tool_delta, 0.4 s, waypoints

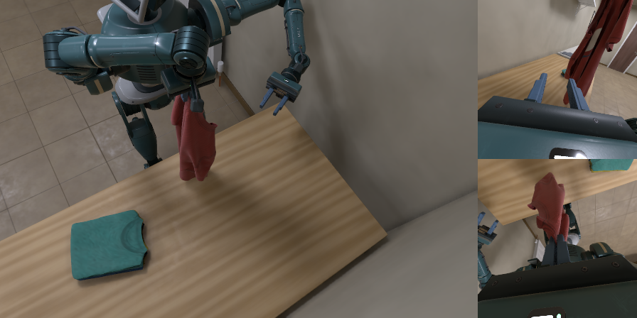R -74 661 489, -11 97 20, -88 -1 -47, 3. L 174 880 617, -53 11 -84, -85 0 53, 40. Base. Camera 2010, 7 90 43, 100 -8 0

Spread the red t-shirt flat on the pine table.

R500500500500500500497 L500500500500500500500 B500500500
